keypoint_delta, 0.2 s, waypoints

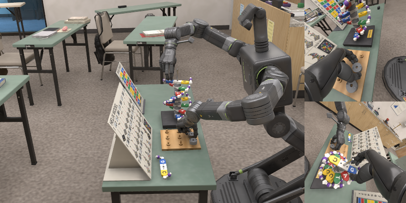R 78 568 1577, 1 100 -1, -30 -1 -95, 34, tips 14 23 125, 24 71 125, 7 72 126, -10 42 57, -22 41 51. L 163 784 1365, 25 95 19, 61 0 -79, 37, tips 15 -21 124, 24 -73 125, 7 -72 125, -10 -41 66, -22 -39 59. Base. Camera 821, -1 41 91, 100 3 0

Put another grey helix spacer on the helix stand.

R492473509503500506500500496t500497500i500503500m500502499r500499504l500500503 L500501500496499505505499493t500497500i500504500m500505500r500500500l500500500 B500500500
